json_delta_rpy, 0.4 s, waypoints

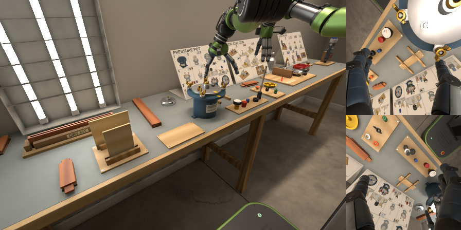R 463 -336 242, 0 0 -100, -74 67 0, 126, tips 0 -80 142, 12 79 144, -12 79 144. L 520 -115 182, -16 -13 -98, 75 63 -21, 126, tips 0 77 144, 12 -74 147, -12 -74 146. Base. Camera -44 535 428, 73 -46 -50, -55 -83 -4

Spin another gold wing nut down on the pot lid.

{"right": {"position": {"x": -0.6, "y": -0.3, "z": 0.2}, "thumb": {"thumb_x": 0.0, "thumb_y": -0.5, "thumb_z": 0.0}, "index": {"index_x": 0.0, "index_y": -0.1, "index_z": 0.0}, "middle": {"middle_x": 0.0, "middle_y": -0.1, "middle_z": 0.1}}, "left": {"position": {"x": -31.0, "y": 7.7, "z": -0.8}, "rotation": {"roll": -0.1, "pitch": 0.0, "yaw": -0.1}, "thumb": {"thumb_x": 0.0, "thumb_y": -2.3, "thumb_z": 1.3}, "index": {"index_x": 0.0, "index_y": 0.0, "index_z": -0.5}, "middle": {"middle_x": 0.0, "middle_y": 0.5, "middle_z": 0.6}}, "base": {"forward": 0.0, "left": -0.2, "turn_left": 0.0}}
